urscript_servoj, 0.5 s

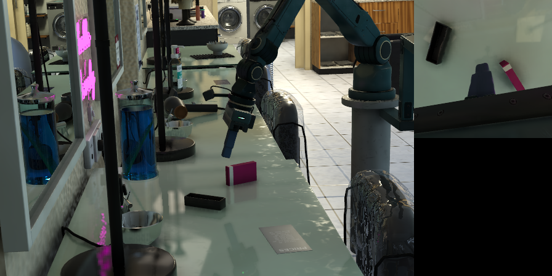R joints -39 47 96 11 23 28, 458 309 848, 30 1 -96, 9 -100 2, 0. Camera 555 2019 1309, -3 -97 -24, -100 4 -4
servoj([-0.6866, 0.8197, 1.6773, 0.1959, 0.3967, 0.4949])
rq_move(255)

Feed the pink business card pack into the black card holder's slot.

servoj([-0.6509, 0.7697, 1.8536, 0.1422, 0.2141, 0.3841])
rq_move(204)
